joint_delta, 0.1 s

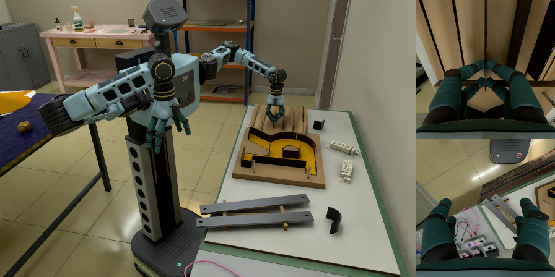R joints 128 73 -95 124 -62 109 146, 337 -269 326, 0 0 -100, 0 100 0, 112, tips 19 -66 131, 19 66 131, -19 66 131, -19 -66 131. L joints 82 110 -98 118 -95 75 33, 297 493 76, 0 0 -100, 91 42 0, 0, tips 19 6 130, 19 -7 130, -19 -7 131, -19 7 130. Torso joints 701. Base. Camera 957 -815 794, -56 66 -50, 77 63 -3

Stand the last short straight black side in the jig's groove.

Rr500500500 L514515548513524557495500t500489494i500517491m500517490r500483491 B500500500
